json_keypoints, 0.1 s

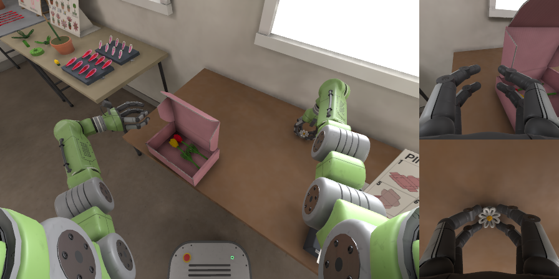R 623 -450 779, 0 0 -100, -57 -82 0, 25, tips 18 -20 147, 18 21 146, -18 21 146, -18 -22 146. L 625 270 921, 55 -81 -21, -82 -57 0, 30, tips 19 23 146, 18 -23 146, -18 -23 146, -18 23 147. Base. Head 0 55. Camera 107 0 1471, 57 0 -82, 0 -100 0
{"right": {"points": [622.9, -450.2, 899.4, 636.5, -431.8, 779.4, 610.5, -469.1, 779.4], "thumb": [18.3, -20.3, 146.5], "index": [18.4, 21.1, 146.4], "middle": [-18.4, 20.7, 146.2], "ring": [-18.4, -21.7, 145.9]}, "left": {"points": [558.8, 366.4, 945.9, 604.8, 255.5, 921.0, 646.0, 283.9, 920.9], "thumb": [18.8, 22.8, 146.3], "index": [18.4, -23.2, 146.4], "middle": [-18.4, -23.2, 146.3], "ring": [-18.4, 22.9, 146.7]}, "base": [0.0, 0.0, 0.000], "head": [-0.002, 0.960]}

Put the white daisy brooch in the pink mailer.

{"right": {"points": [620.7, -449.4, 931.1, 632.6, -438.0, 811.2, 615.1, -463.2, 811.0], "thumb": [18.2, -16.9, 145.1], "index": [18.4, 16.6, 145.0], "middle": [-18.4, 16.4, 145.0], "ring": [-18.4, -18.5, 144.9]}, "left": {"points": [558.8, 366.4, 945.9, 604.7, 255.4, 921.1, 645.9, 283.9, 920.9], "thumb": [18.8, 22.9, 146.3], "index": [18.4, -23.2, 146.3], "middle": [-18.4, -23.3, 146.3], "ring": [-18.4, 23.0, 146.6]}, "base": [0.0, -0.1, 0.000]}
